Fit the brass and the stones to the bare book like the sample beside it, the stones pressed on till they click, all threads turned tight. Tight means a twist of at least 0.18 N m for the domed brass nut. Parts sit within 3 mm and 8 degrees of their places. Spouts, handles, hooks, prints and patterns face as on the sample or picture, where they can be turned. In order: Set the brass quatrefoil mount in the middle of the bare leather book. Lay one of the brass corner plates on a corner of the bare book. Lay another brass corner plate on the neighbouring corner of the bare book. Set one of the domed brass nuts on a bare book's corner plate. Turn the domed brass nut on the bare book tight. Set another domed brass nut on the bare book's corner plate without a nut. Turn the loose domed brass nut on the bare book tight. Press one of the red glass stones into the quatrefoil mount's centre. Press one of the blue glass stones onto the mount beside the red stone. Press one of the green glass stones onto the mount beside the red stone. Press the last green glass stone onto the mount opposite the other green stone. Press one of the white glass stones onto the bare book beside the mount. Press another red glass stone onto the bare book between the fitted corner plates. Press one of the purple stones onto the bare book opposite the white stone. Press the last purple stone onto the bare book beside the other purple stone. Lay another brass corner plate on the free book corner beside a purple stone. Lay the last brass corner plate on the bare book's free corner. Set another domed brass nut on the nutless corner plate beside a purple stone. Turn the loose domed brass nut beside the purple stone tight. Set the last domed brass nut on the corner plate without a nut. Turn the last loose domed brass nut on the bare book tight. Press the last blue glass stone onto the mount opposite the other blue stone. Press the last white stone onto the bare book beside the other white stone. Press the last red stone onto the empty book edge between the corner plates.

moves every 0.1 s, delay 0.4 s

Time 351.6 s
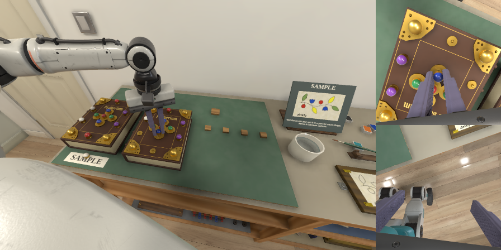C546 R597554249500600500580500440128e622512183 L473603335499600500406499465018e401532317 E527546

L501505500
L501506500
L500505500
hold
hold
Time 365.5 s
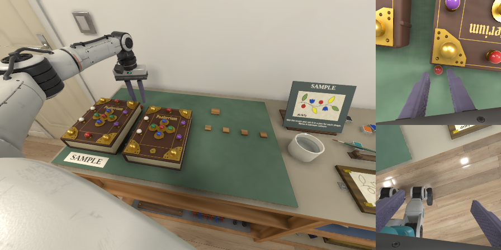C546 R597554249500600500580500440128e622512183 L440613395500600500400500491033e413544324 E527546

L501517499
L501516500
L501512500
L500508500
hold
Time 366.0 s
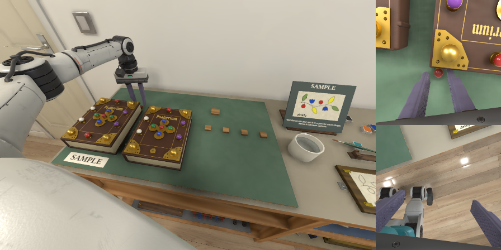C546 R597554249500600500580500440128e622512183 L440618394500600500400500491033e413546324 E527546

hold
L500500500500500500466
hold
hold
hold
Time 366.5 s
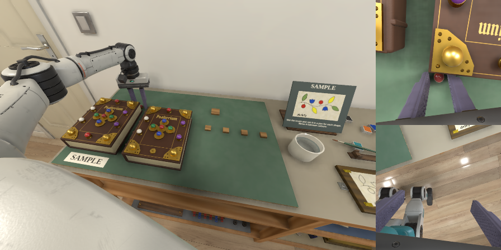C546 R597554249500600500580500440128e622512183 L440622394500600500400500491033e414547324 E527546

hold
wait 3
L500490500
L500479500
L500467500e498484500
L501459498
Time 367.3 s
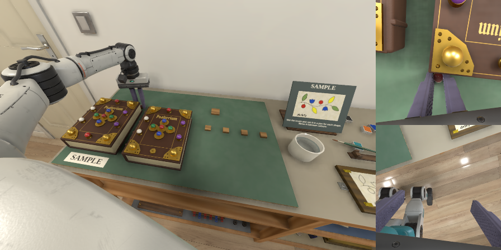C546 R597554249500600500580500440128e622512183 L440622394500600500400500491017e414547324 E527546

L504457490
L508462479
L514476464
L519489451
L522496444
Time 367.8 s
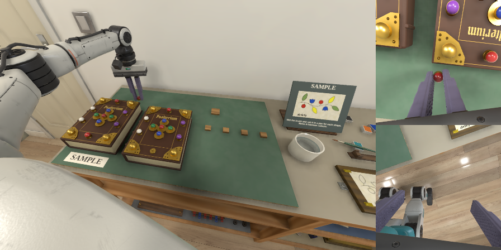C546 R597554249500600500580500440128e622512183 L441606393500600501400500491017e412541324 E527546

L523500441e479498485
L524501441
L524501441
L524501441
L524500441
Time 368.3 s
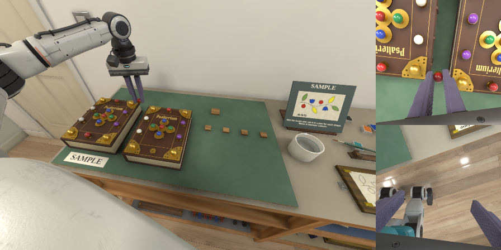C546 R597554249500600500580500440128e622512183 L451596367499600502400500491017e397538314 E527546

L524500441
L523502443
L520506452
L515510464
L509514479
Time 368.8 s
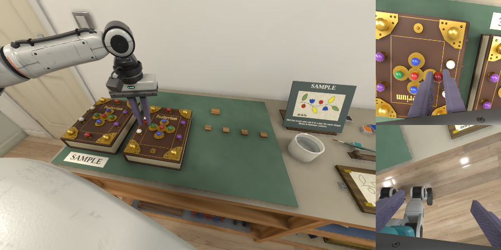C546 R597554249500600500580500440128e622512183 L464596335500600501400500491017e393539311 E527546

L504515491
L501509497
hold
hold
L501502501
